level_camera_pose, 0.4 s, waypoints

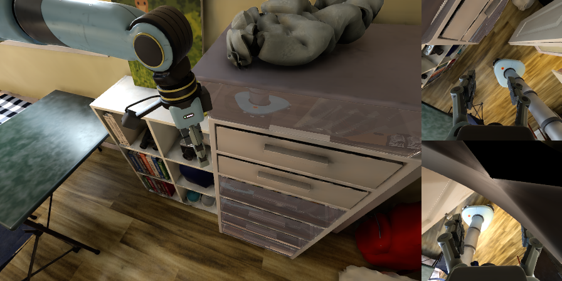R 304 349 -315, 0 100 0, 24 0 -97, 104. L -48 325 261, 11 99 -5, 34 -8 -94, 64. Camera 1448, -5 75 66, 100 7 0
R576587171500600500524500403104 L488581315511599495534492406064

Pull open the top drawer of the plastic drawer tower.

L500591315544589488552464422040
